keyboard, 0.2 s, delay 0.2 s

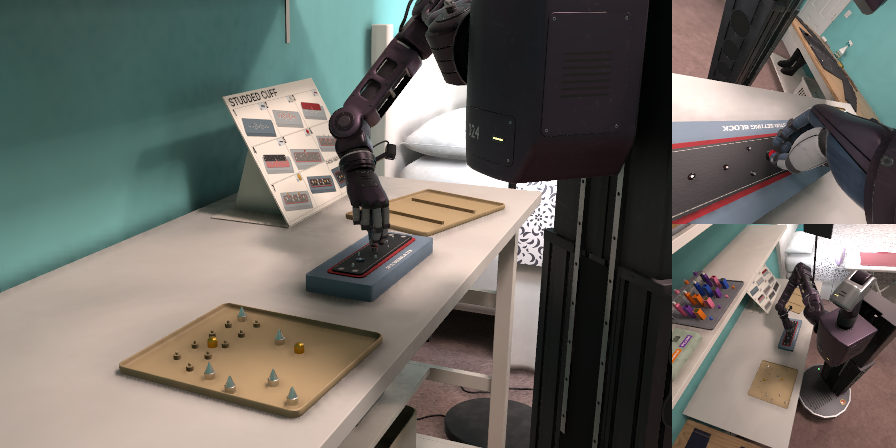R 67 412 1361, 0 100 1, 31 0 -95, 8, tips 13 28 105, 20 49 106, 5 49 106, -8 34 55, -18 32 50. Base. Camera 475, 0 27 96, 100 0 0

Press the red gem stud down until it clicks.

> f2 x8 thumb 0 1 0 index 0 -1 0
